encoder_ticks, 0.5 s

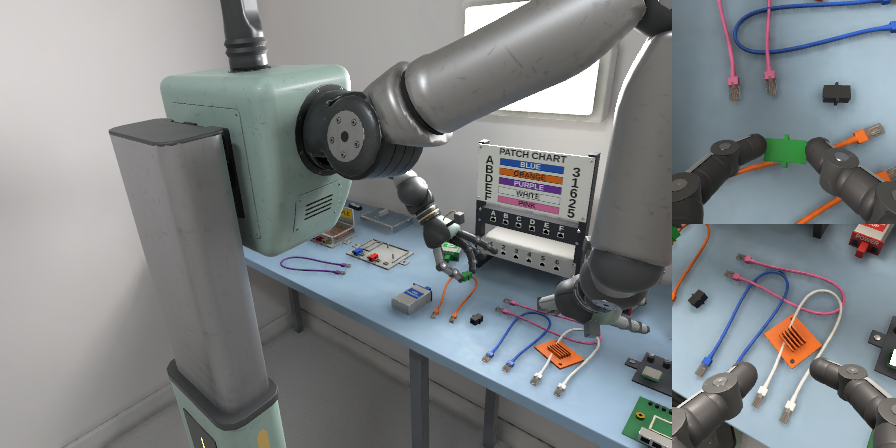R joints -13 122 -68 129 37 7 162, 343 -436 170, 62 35 -70, 50 -87 0, 34, tips 0 -27 145, 23 103 129, 0 25 147, -23 102 130. L joints 80 15 -112 91 -27 1 150, 481 -149 86, 0 -65 -76, -98 16 -13, 24, tips 0 23 145, 23 -91 138, 0 -19 147, -23 -91 138. Torso joints 842. Base. Camera -380 -638 660, 62 67 -40, 70 -70 -9
1902,3441,1275,3513,2471,2129,3896,34,0,-27,145,23,103,129,0,25,147,-23,102,130,2953,2222,775,3086,1746,2062,3757,24,0,23,145,23,-91,138,0,-19,147,-23,-91,138,842,0,0,2048

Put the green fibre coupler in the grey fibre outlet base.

1901,3439,1276,3511,2470,2129,3897,34,0,-28,145,23,102,130,0,25,147,-23,102,130,2984,2257,777,3146,1734,2068,3769,9,0,19,144,23,-91,138,0,-13,145,-23,-91,138,843,0,0,2048
